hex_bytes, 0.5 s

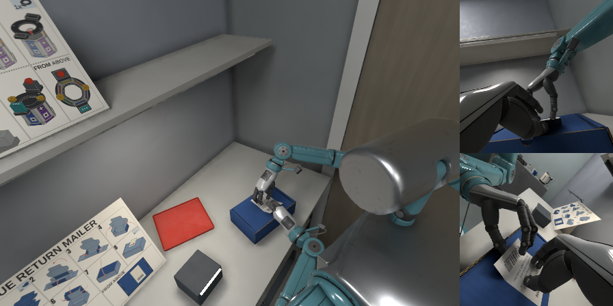R 93 792 696, -2 100 -1, -78 -2 -62, 26, tips 15 26 125, 21 67 126, 4 67 125. L 128 784 651, -23 45 86, 62 75 -22, 18, tips 14 -29 124, 21 -62 126, 4 -62 125. Base. Camera 881, -4 61 79, 100 6 0

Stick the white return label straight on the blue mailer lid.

800800800800800800B7A80080080080080080080080080080A8097D3800800800D058117E67FE800800800800800800800800800
